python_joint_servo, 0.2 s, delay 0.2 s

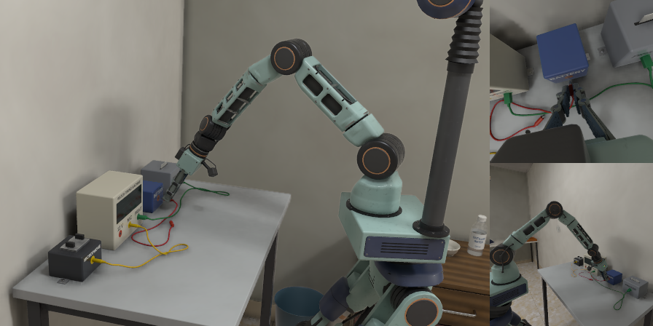R joints 29 45 -4 95 45 15 -57, 615 -309 55, 48 -12 -87, -25 -97 0, 10. Torso joints 344. Base. Camera 451 1368 727, -4 -95 -31, -100 3 6
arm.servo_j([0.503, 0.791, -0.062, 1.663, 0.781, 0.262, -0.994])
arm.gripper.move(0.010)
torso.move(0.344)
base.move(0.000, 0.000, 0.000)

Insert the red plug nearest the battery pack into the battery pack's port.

arm.servo_j([0.463, 0.817, -0.108, 1.618, 0.811, 0.290, -0.995])
arm.gripper.move(0.000)
